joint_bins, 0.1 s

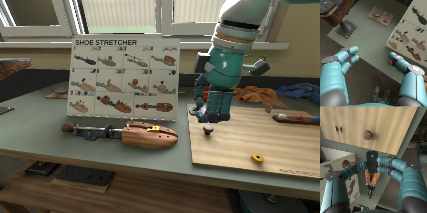R joints 78 60 -65 123 -112 83 83, 439 -138 105, 24 6 -97, -97 7 -24, 17, tips 0 -19 130, 12 15 131, -12 15 131. L joints 60 87 -31 126 -117 84 -21, 506 349 259, 60 16 -79, 26 -97 0, 69, tips 0 44 145, 12 -43 147, -12 -43 147. Torso joints 459. Base. Head -7 28. Camera 197 -11 253, 88 -11 -46, -12 -99 0

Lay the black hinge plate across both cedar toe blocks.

128 127 126 132 116 123 120 4 128 128 128 128 128 128 128 128 128 128 128 128 128 128 128 128 141 128 128 128 128 128 128 128 128 128 128 128 128 128 128 128
